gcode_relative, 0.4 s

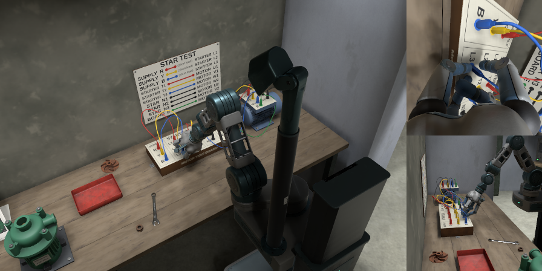R 593 181 847, 57 11 -82, 72 -55 42, 0, tips 0 -20 157, 28 0 159, 0 -24 98, -20 0 155. Base. Camera -532 624 2006, 67 -32 -67, -49 -87 -7

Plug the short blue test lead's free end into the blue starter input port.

G91 G1 X0.9 Y2.4 Z4.4 A-5.0 B3.3 C-1.1 S0.0
